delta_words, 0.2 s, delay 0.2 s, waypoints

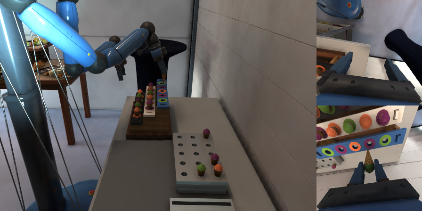R 36 363 1176, 39 92 -2, 1 1 100, 31. L -231 490 1450, 15 99 0, 1 -1 100, 94. Base. Camera 638, 1 44 90, 100 -1 0

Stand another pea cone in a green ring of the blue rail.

R left 9 down 8 away 67 tipaway 1 ccw 1 close 1 L right 0 B500500500
